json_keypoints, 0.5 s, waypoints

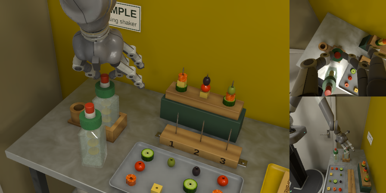R 631 53 1061, 41 22 -88, 49 -87 2, 20, tips 0 -23 175, 30 94 177, 0 21 178, -30 95 177. Base. Camera 57 -377 1500, 71 38 -59, 49 -87 2
{"arm": {"points": [580.8, 26.6, 1166.8, 620.5, 70.4, 1060.5, 640.5, 35.3, 1061.2], "thumb": [0.0, -23.0, 175.2], "index": [30.3, 93.7, 176.9], "middle": [0.0, 20.6, 177.6], "ring": [-30.3, 94.6, 176.6]}, "base": [0.0, 0.0, 0.000]}

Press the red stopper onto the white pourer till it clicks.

{"arm": {"points": [580.9, 26.6, 1176.9, 614.7, 80.6, 1070.3, 646.3, 25.1, 1071.3], "thumb": [0.0, -34.4, 175.2], "index": [30.3, 121.6, 159.2], "middle": [0.0, 32.6, 177.6], "ring": [-30.3, 122.7, 158.8]}, "base": [-0.2, 0.0, 0.000]}
